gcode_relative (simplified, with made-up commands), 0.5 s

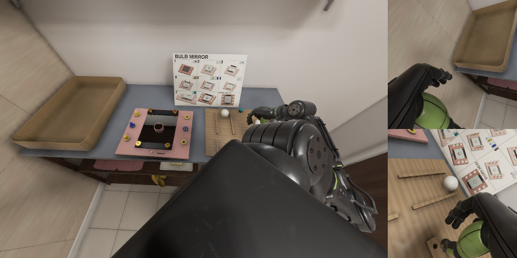R 144 -541 92, 1 0 -100, 98 -21 1, 24, tips 15 27 125, 23 67 125, 7 66 125, -10 40 66, -22 39 59. L 440 273 451, 0 0 -100, -100 0 0, 96, tips 15 12 123, 21 -106 124, 4 -106 125, -13 -107 122, -28 -104 102. Base. Head -44 55. Camera 72 -50 619, 41 -40 -82, -69 -72 0

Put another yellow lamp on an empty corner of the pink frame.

T1 G91 G1 X-88.1 Y-77.5 Z-8.8 A0.5 B0.1 C-0.5 S24.2
T2 G91 G1 X-0.4 Y-0.2 Z0.2
